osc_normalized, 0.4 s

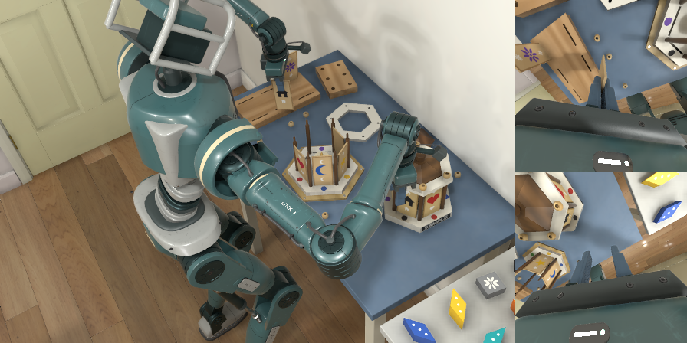R 340 -412 242, 0 0 -100, -42 -91 0, 36. L 392 157 157, 7 5 -100, -69 -72 -8, 4. Base. Camera -323 -1111 1413, 28 61 -74, 84 -53 -12

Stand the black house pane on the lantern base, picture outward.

[0.000, 0.000, 0.000, 0.000, 0.000, 0.000, 0.34, -0.061, -0.119, -0.001, 0.024, -0.040, -0.432, 1.00, 0.000, 0.000, 0.000]
